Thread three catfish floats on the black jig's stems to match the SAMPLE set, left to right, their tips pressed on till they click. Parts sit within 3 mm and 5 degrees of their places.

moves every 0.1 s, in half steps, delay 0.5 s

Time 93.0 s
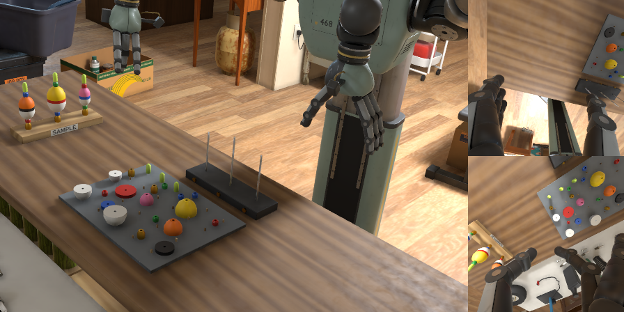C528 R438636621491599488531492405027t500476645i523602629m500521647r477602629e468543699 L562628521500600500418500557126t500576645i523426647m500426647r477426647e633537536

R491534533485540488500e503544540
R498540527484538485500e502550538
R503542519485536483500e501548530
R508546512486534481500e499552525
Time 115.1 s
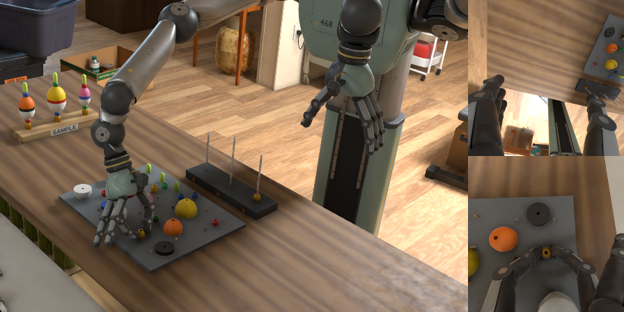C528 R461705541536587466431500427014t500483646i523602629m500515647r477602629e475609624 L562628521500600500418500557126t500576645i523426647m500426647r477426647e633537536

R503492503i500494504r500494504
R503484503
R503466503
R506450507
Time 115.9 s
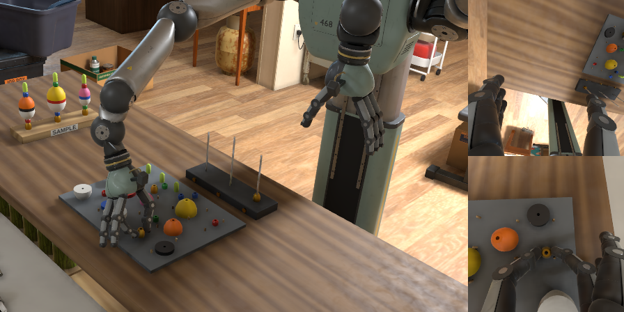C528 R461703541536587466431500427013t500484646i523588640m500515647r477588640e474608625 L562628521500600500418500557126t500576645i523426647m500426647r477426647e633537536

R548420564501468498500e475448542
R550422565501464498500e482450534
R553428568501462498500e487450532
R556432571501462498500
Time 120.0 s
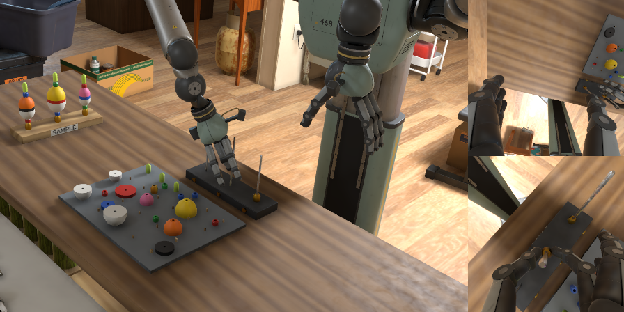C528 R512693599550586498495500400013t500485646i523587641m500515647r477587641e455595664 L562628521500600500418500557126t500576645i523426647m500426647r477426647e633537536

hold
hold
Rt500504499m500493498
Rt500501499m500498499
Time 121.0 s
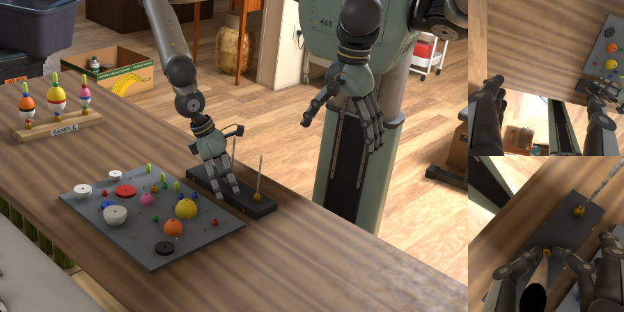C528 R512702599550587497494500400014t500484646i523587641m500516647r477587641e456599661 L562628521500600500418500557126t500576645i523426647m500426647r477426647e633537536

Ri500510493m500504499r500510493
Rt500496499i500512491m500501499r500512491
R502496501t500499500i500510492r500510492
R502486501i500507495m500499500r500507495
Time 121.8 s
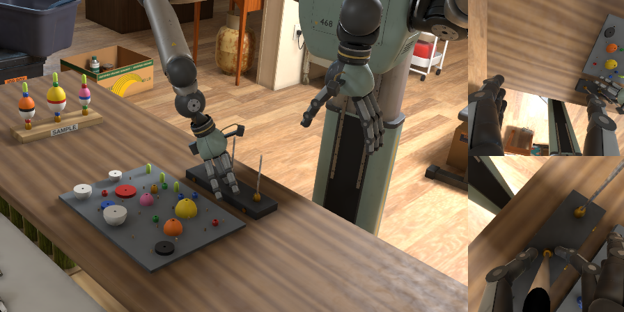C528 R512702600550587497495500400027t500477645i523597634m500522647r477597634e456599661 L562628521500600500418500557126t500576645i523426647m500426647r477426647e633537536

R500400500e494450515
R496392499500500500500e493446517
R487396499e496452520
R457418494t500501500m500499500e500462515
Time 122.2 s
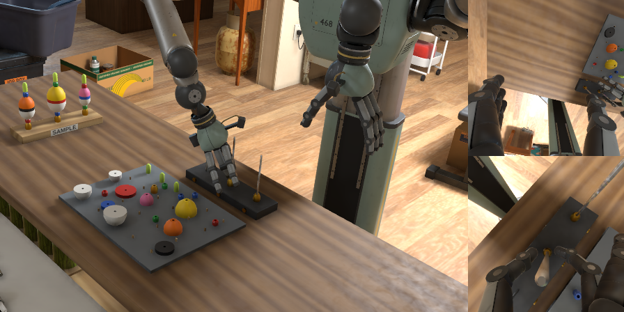C528 R512694599550587497494500400026t500477645i523602630m500521647r477602630e455596663 L562628521500600500418500557126t500576645i523426647m500426647r477426647e633537536

R425448488500500500500e501470509
R405482484500504500500
R397508483498508499500
R401532484497510501500
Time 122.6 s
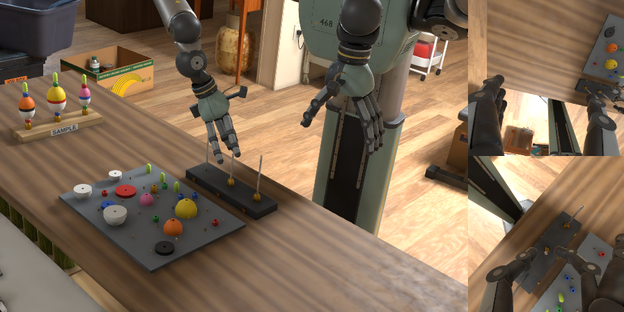C528 R512676599550587497494500400026t500477645i523603629m500521647r477602629e454586668 L562628521500600500418500557126t500576645i523426647m500426647r477426647e633537536

R408548487497510503500
R418564489495512502500
R425572488495512502500
R435578489495512502500e501530477
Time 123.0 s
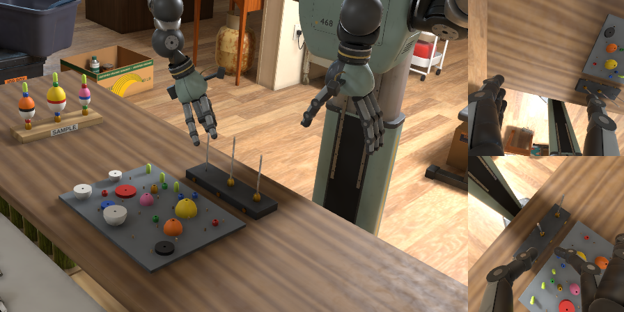C528 R495664596550587495492499400024t500478645i523603629m500520646r477602629e454580672 L562628521500600500418500557126t500576645i523426647m500426647r477426647e633537536

R447574492497510503500e504528474
R463564496497506501500e503528471
R477554497497504501500
R490538498
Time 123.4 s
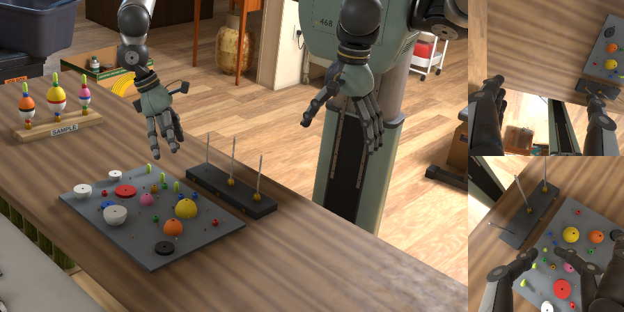C528 R475675593549586488483496401024t500478645i523603629m500520646r477602629e453584671 L562628521500600500418500557126t500576645i523426647m500426647r477426647e633537536

R498524499
hold
hold
hold
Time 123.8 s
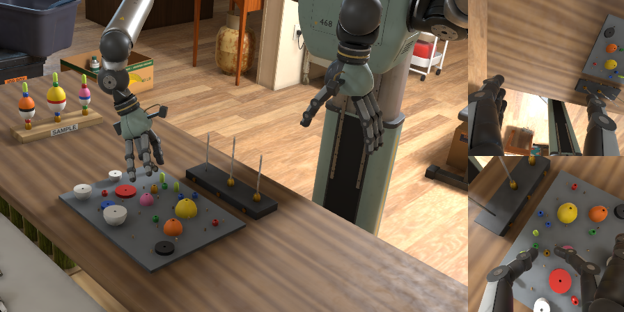C528 R464690591548586483478494403024t500478645i523603629m500520646r477602629e454590666 L562628521500600500418500557126t500576645i523426647m500426647r477426647e633537536

R502498501
hold
hold
R503498499
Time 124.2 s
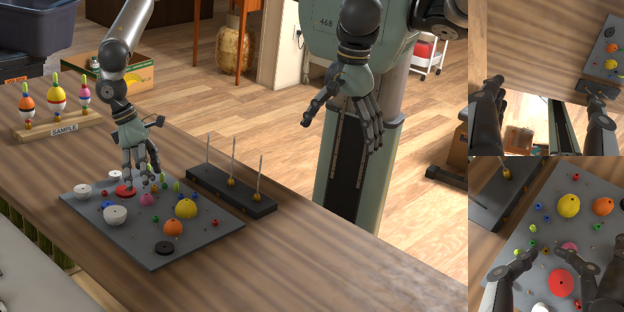C528 R463695591548586483477493403024t500478645i523603629m500520646r477602629e455593664 L562628521500600500418500557126t500576645i523426647m500426647r477426647e633537536

hold
R502498501
hold
R502500501
R502510501
R502520501
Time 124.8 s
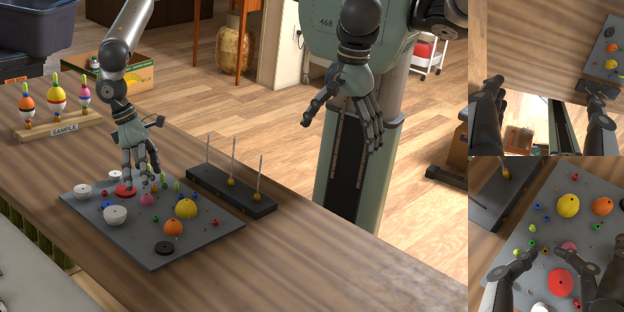C528 R463695590548586483477493403024t500478645i523603629m500520646r477602629e455593664 L562628521500600500418500557126t500576645i523426647m500426647r477426647e633537536

R504528501
R504530501
R502526501
R502522501
R502516501
R504510501
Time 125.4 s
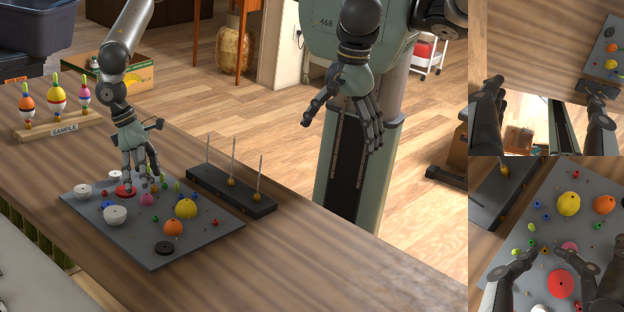C528 R462698590548586482477493403024t500478645i523603629m500520646r477602629e455595663 L562628521500600500418500557126t500576645i523426647m500426647r477426647e633537536

hold
hold
Rt500502500m500499500
Rt500505500m500495500
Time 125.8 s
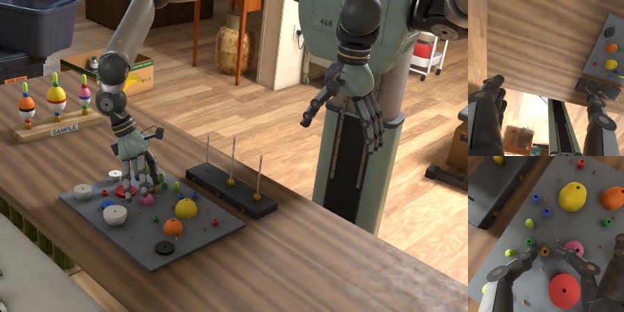C528 R462704590548586483477493403024t500478645i523603629m500520646r477602629e456598661 L562628521500600500418500557126t500576645i523426647m500426647r477426647e633537536

hold
Rt500505500m500495500
Rt500505500m500495500
Rt500501500m500495500
Rt500503499i500499501m500496498r500499501
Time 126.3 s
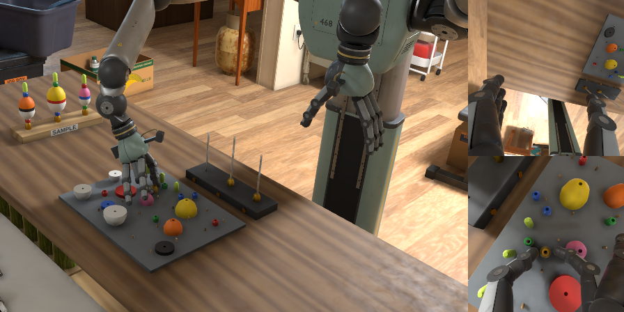C528 R463706590548586483477493403024t500479645i523603629m500520646r477602629e456599661 L562628521500600500418500557126t500576645i523426647m500426647r477426647e633537536

Rt500504498i500494505m500493497r500497503
Rm500494497r500496504
Rt500506498i500494505m500493498r500494505
Ri500494505r500494505
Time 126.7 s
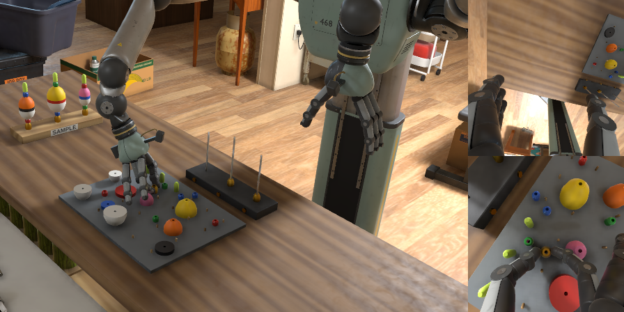C528 R462705590548586483477493403014t500483645i523603629m500515647r477602629e456599661 L562628521500600500418500557126t500576645i523426647m500426647r477426647e633537536

Ri500494505r500494505
Ri500494504r500493505
Ri500497502m500492497r500495503
R502494501r500499501
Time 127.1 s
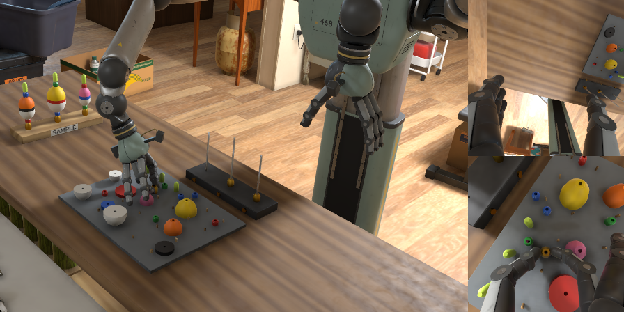C528 R462705590548586483477493403013t500483645i523598633m500515646r477600632e456599661 L562628521500600500418500557126t500576645i523426647m500426647r477426647e633537536

R502486501i500498501r500498501
R504470501
R505456504r500499500
R506440507i500497501r500498501
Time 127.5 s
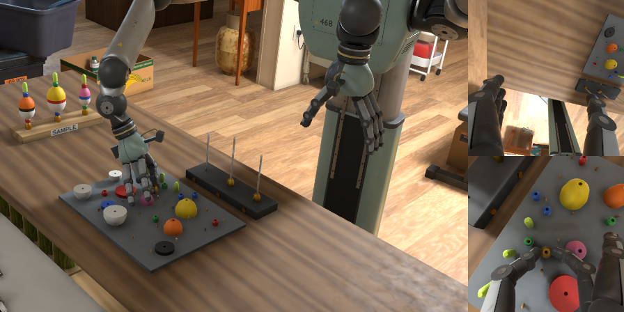C528 R463705590548586483477493403013t500484645i523591638m500515647r477592638e456599661 L562628521500600500418500557126t500576645i523426647m500426647r477426647e633537536

R513426511e490460524
R522416521
R531412531
R535414536500498500500
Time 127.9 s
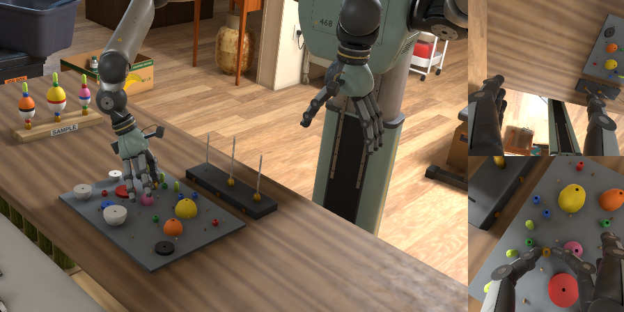C528 R463702590548586482477493403013t500484645i523589639m500515647r477589639e455597662 L562628521500600500418500557126t500576645i523426647m500426647r477426647e633537536

R538418539
R545424544
R551436550
R557462557e509490559
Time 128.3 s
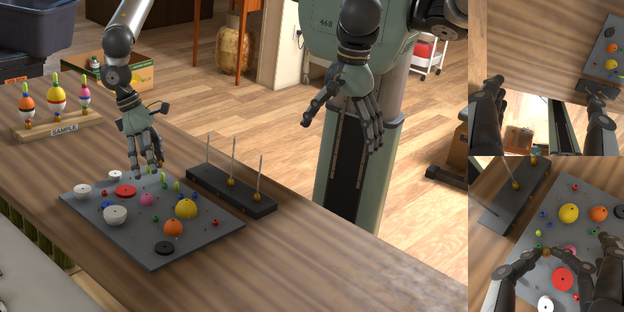C528 R466685594547586482477493403013t500484645i523586640m500515647r477588640e454589670 L562628521500600500418500557126t500576645i523426647m500426647r477426647e633537536

R557486557
R551496550
R542498540
R530498527
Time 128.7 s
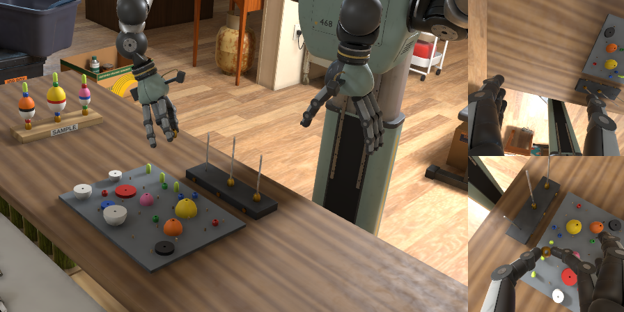C528 R473670602547587482478492403013t500484645i523586640m500515647r477588640e454583685 L562628521500600500418500557126t500576645i523426647m500426647r477426647e633537536

R519498516
R510498508
hold
hold
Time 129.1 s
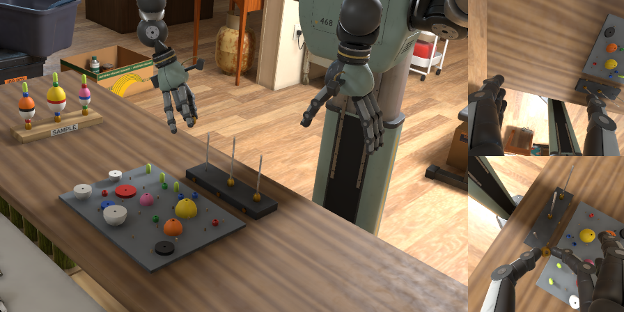C528 R485665615547587483478493403013t500484645i523586640m500515647r477588640e456583698 L562628521500600500418500557126t500576645i523426647m500426647r477426647e633537536

R517504500498500499500
R533510498494500500500
R538520498493500502500
R531524497493500502500
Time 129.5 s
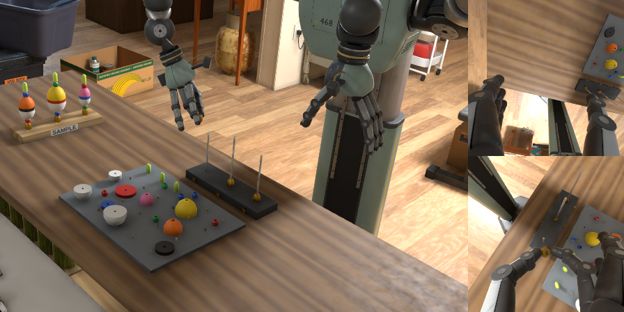C528 R489665618547586483478493403013t500484645i523586640m500515647r477588640e457584702 L562628521500600500418500557126t500576645i523426647m500426647r477426647e633537536

R520522499
R506516500497500501500
R502514501
R502514501
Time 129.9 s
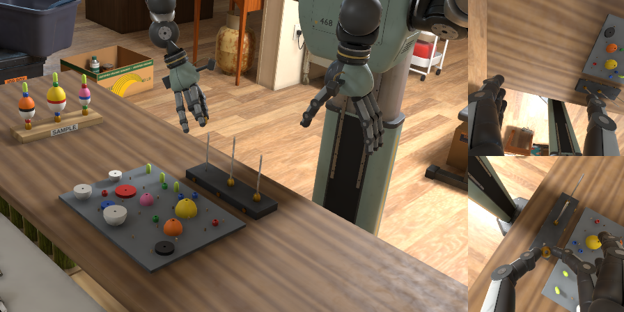C528 R493667617547586481478491403013t500484645i523586640m500515647r477588640e458584703 L562628521500600500418500557126t500576645i523426647m500426647r477426647e633537536

R504520501
R504530501
R504544501
R504558501
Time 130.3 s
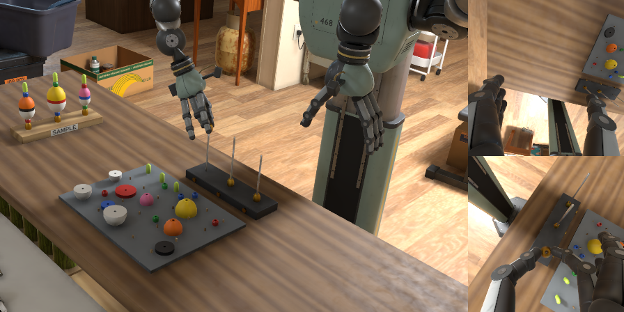C528 R496672617547586479478488403013t500484645i523586640m500515647r477588640e458586703 L562628521500600500418500557126t500576645i523426647m500426647r477426647e633537536

R503572503e492516471
R504580501e492520465
R504572501e494524467
R503558503e496520477
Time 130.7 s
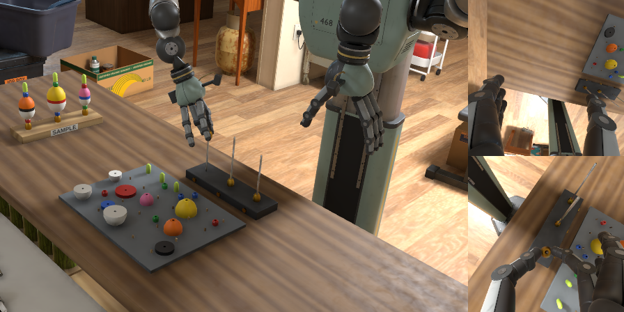C528 R496678617547586479478488403013t500484645i523586640m500515647r477588640e457588702 L562628521500600500418500557126t500576645i523426647m500426647r477426647e633537536

R504538501e498514484
R504522501e498508484
R504510501
hold
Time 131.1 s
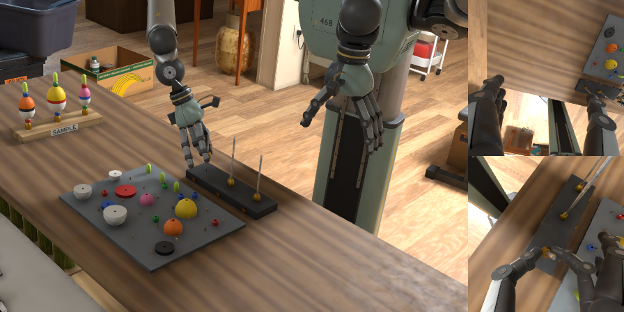C528 R496694617547586479478488403013t500484645i523586640m500515647r477588640e456591696 L562628521500600500418500557126t500576645i523426647m500426647r477426647e633537536

hold
hold
Rt500502500m500496499
Rt500499500m500499500
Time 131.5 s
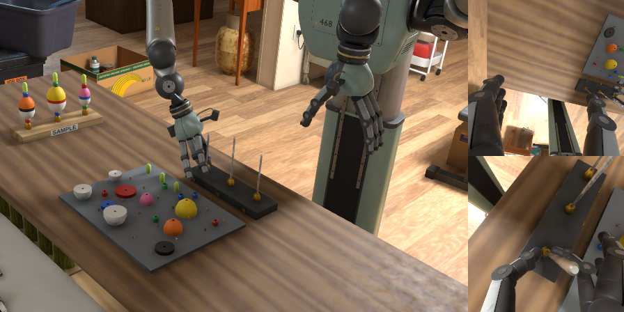C528 R495702617547586479478488403013t500484645i523586640m500515647r477588640e455595693 L562628521500600500418500557126t500576645i523426647m500426647r477426647e633537536

Rm500501500
hold
Rt500499500m500501500
Rt500498500
Rt500495500i500501499m500504500r500501499
Ri500508495m500504499r500508495
Rt500496500i500510494m500503499r500511492
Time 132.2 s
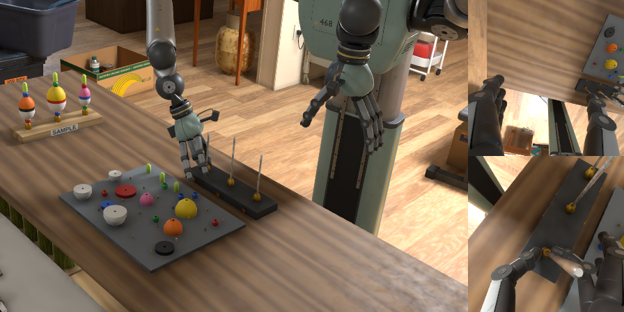C528 R496702617547586479478488403015t500484645i523586640m500517647r477588640e455595692 L562628521500600500418500557126t500576645i523426647m500426647r477426647e633537536

Rt500497500i500509494r500511492
Rt500497500i500508495r500508494
Ri500507495r500505496
R502492501i500505496
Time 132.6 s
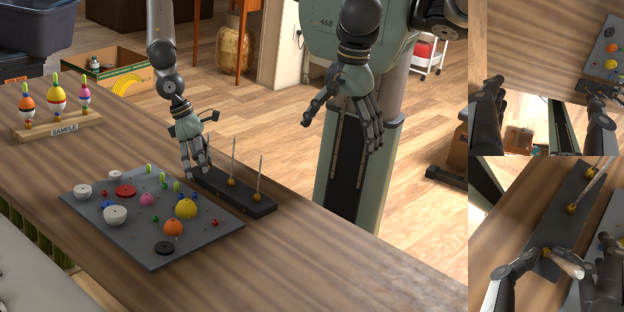C528 R496702617547586479478488403018t500482645i523586640m500518647r477588640e455595692 L562628521500600500418500557126t500576645i523426647m500426647r477426647e633537536

R502480501t500498500r500501499
R502460501t500499500i500501499r500502498
R502444501t500501500i500503497
R502424501t500501500
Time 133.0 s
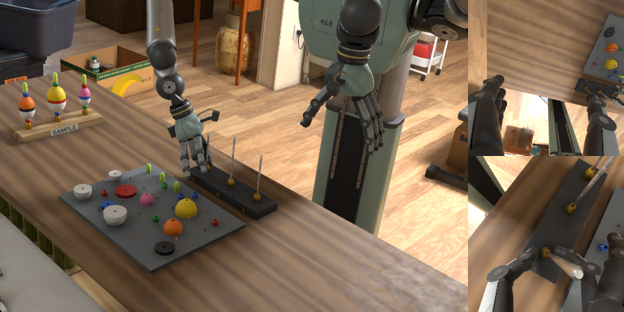C528 R496702617547586479478488403024t500479645i523597634m500521646r477600632e455595692 L562628521500600500418500557126t500576645i523426647m500426647r477426647e633537536

R502406501
R504398491
R507404472
R509424445
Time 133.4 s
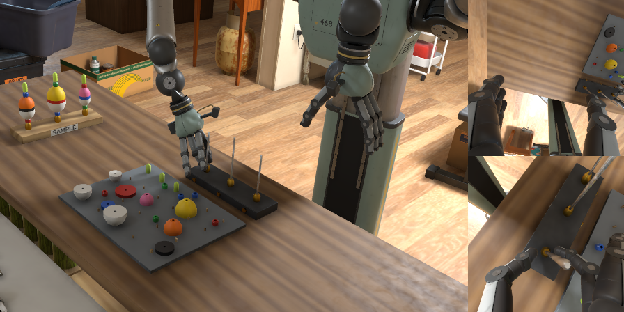C528 R496698617547586479478488403026t500477645i523600632m500521646r477601631e456593694 L562628521500600500418500557126t500576645i523426647m500426647r477426647e633537536

R512458416503502499500e482480415
R515486396503504497500e482482388
R517504393505506498500
R518518395507508498500
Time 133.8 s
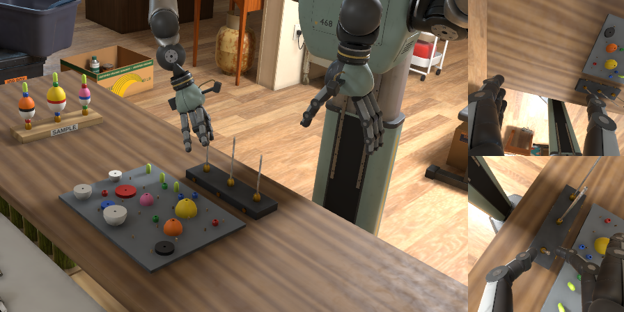C528 R496679616546586478478487403025t500478645i523600631m500521646r477601631e457588701 L562628521500600500418500557126t500576645i523426647m500426647r477426647e633537536

R517528402507508498500
R517538403505510498500
R515548407505510498500
R512558416506510500500
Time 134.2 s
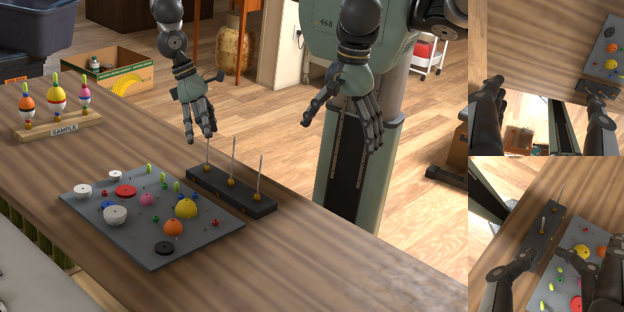C528 R497669603547586479477489403025t500478645i523600631m500521646r477601631e454584686 L562628521500600500418500557126t500576645i523426647m500426647r477426647e633537536

R510560426506508500500e531530411
R508560441504506500500e531528426
R507554460
R504542480
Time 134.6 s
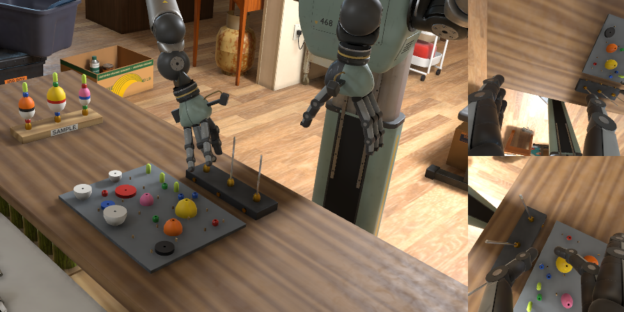C528 R501675578547586481471495405025t500478645i523600631m500521646r477601631e455587661 L562628521500600500418500557126t500576645i523426647m500426647r477426647e633537536

R501528492
R501514498
R501506503
hold
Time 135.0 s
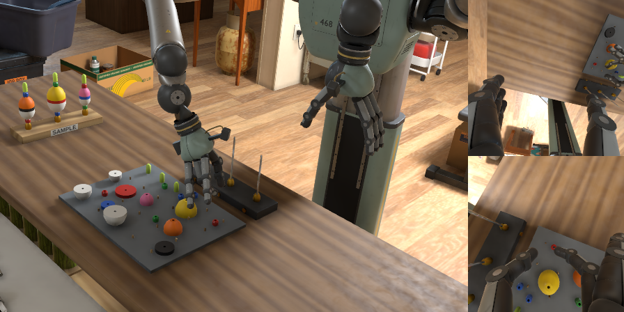C528 R503688561547586483466501406025t500478645i523600631m500521646r477601631e461593642 L562628521500600500418500557126t500576645i523426647m500426647r477426647e633537536

hold
hold
hold
hold
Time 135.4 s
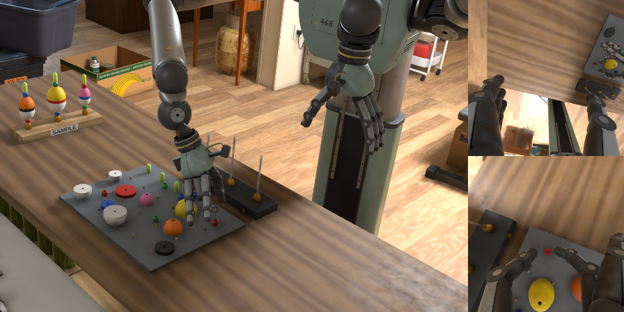C528 R503695558547587483465501406025t500478645i523600631m500521646r477601631e463597638 L562628521500600500418500557126t500576645i523426647m500426647r477426647e633537536

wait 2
R496510500500492500500
R493522497500482500500
R496532499500486500500
R500536500
R501532503
R503524503
